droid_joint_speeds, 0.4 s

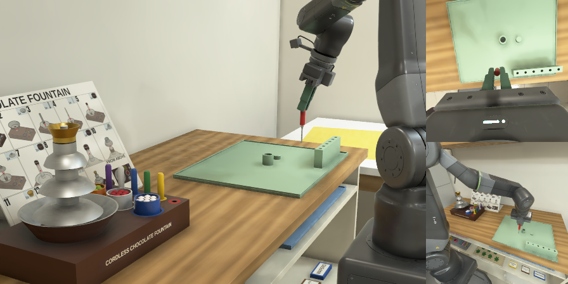R joints 44 23 88 17 55 -51, 409 -348 1034, 34 0 -94, 0 -100 0, 12. Torso joints 441. Base. Camera -85 1093 1296, 46 -86 -23, -88 -47 0

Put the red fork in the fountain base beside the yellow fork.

[-0.68, -0.33, 0.46, -0.20, -0.28, 0.74, 0.92, 0.000, 0.000, 0.000, 0.000]
